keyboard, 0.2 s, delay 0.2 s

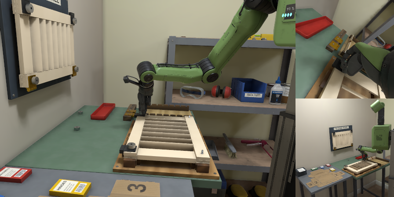R -15 303 1006, -1 100 -3, 5 3 100, 12, tips 7 32 123, 24 59 125, 3 58 124, -10 43 56. Base. Camera 364, 1 23 97, 100 -4 0

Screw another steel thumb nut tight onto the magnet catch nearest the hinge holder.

> a1 e2 l1 x11 thumb 1 0 -1 index 0 1 0 middle 0 2 0
